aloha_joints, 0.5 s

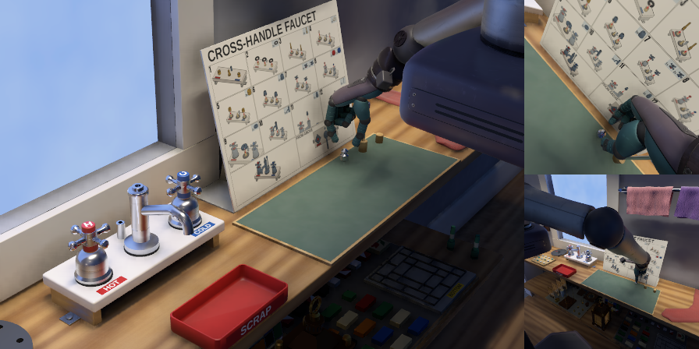R joints 71 102 56 69 -54 23 -52, 556 -249 58, 1 0 -100, 91 42 1, 15, tips 14 25 125, 15 68 125, 6 43 74, -10 40 66, -21 39 60. Torso joints 870. Base. Camera -370 872 734, 64 -61 -47, -69 -73 1
[1.231, 1.781, 0.981, 1.209, -0.947, 0.405, -0.905, 0.16, 0.014, 0.025, 0.125, 0.015, 0.068, 0.125, 0.006, 0.043, 0.074, -0.010, 0.040, 0.066, -0.021, 0.039, 0.060, 0.870, 0.000, 0.000, 0.000]

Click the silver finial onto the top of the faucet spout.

[1.227, 1.784, 0.977, 1.207, -0.947, 0.399, -0.904, 0.16, 0.014, 0.025, 0.125, 0.015, 0.069, 0.125, 0.006, 0.043, 0.074, -0.010, 0.040, 0.067, -0.022, 0.039, 0.059, 0.870, 0.000, 0.000, 0.000]
